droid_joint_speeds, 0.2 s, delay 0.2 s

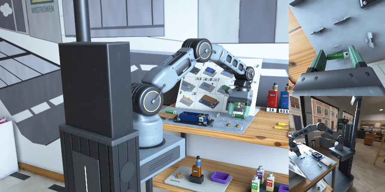R joints 14 53 65 -4 78 -12, 574 -142 882, -28 1 -96, 2 100 0, 64. Torso joints 468. Base. Camera -756 -711 1281, 74 64 -21, 65 -76 -3

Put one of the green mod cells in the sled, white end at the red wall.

[-0.01, -0.08, 0.03, 0.02, 0.06, 0.08, 0.40, 0.000, 0.000, 0.000, 0.00]
